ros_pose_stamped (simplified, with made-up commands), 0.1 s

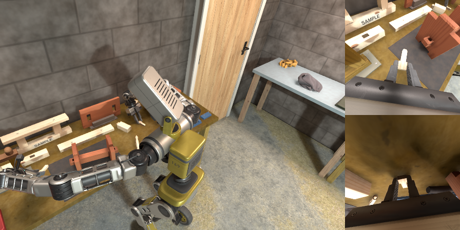R 460 -222 16, -50 -1 -87, 2 -100 0, 23. L 496 471 101, 27 -66 -71, -93 -37 0, 23. Base. Camera -378 658 1084, 41 -65 -63, -80 -59 8
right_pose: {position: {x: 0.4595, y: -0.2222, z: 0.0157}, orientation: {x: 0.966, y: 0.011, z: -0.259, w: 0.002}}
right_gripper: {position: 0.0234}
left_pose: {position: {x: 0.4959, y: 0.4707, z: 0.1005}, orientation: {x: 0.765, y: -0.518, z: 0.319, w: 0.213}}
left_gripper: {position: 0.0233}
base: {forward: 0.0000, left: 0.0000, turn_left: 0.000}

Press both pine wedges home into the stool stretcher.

right_pose: {position: {x: 0.4594, y: -0.2222, z: 0.0157}, orientation: {x: 0.966, y: 0.011, z: -0.259, w: 0.002}}
right_gripper: {position: 0.0000}
left_pose: {position: {x: 0.4959, y: 0.4706, z: 0.1005}, orientation: {x: 0.765, y: -0.518, z: 0.318, w: 0.212}}
left_gripper: {position: 0.0005}
base: {forward: -0.0002, left: 0.0000, turn_left: 0.000}
